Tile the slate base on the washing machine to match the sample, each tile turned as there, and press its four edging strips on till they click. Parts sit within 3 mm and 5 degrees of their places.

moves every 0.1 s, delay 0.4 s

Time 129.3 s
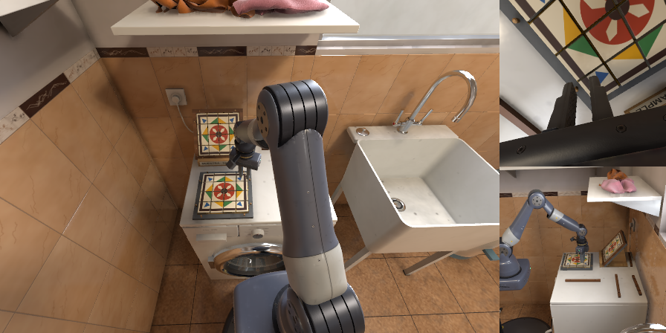C548 R495659386496600501407496535014e516545322

R539501550503528502500
R539500550503528501500
R539500550503528501500
R539501550504528501500
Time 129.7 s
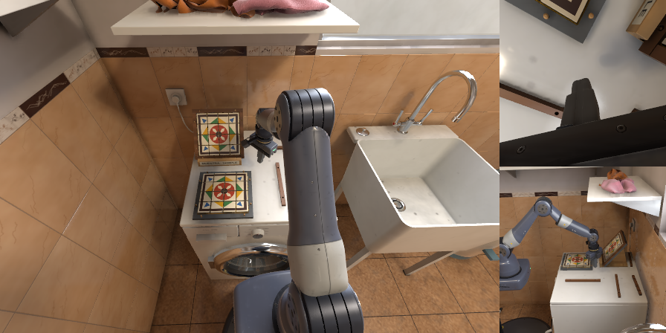C548 R512660408493600506430491571000e525553333

R536502546504525501500
R532502542503523500500
R523507530502517500500
R513514516502509500500
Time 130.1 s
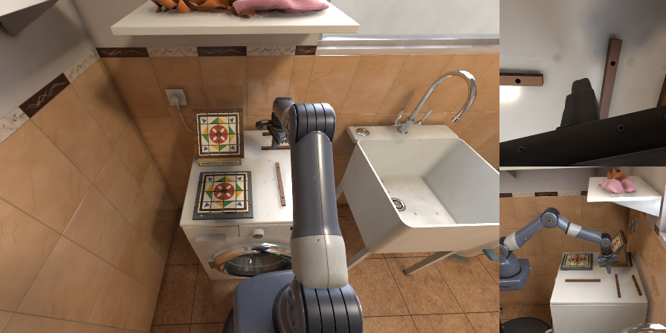C548 R529661431495599512466487593000e532567344

R505511506
R501505501501501500500
hold
hold
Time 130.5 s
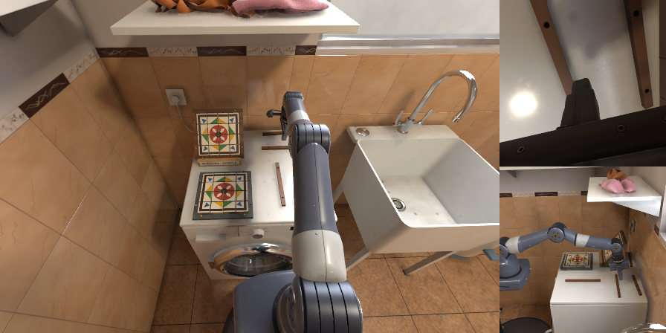C548 R541663446499599516495484599000e538587353

hold
hold
hold
R499498499
hold
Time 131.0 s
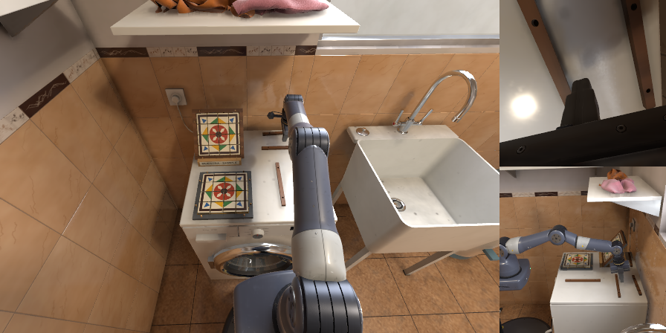C548 R542666447499598517496483598000e539590354

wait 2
R505502499
R510505499500500499500
R509510499
R504513499
R501512499
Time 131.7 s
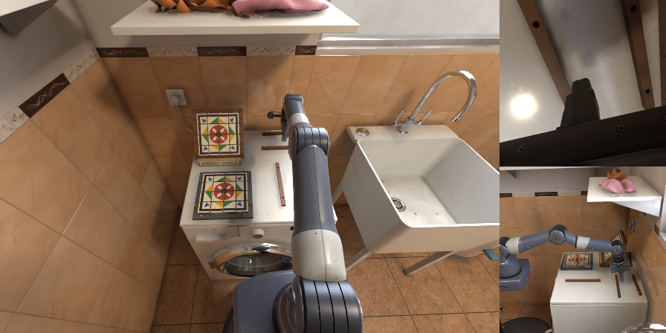C548 R541666447499598517496483598000e539590354

R501508499
R501504499
R500502499
R500501496
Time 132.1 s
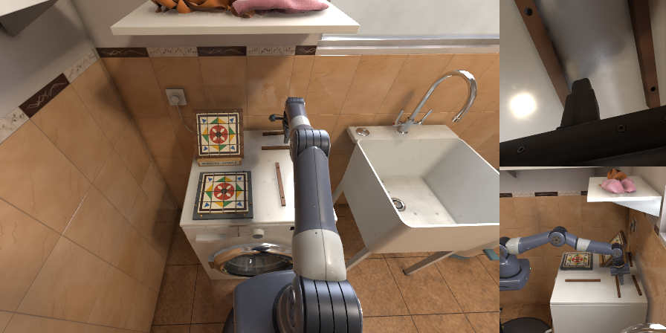C548 R544670447500599517496483598000e540593354

R500500492
R501498485
R501498479
R501499475
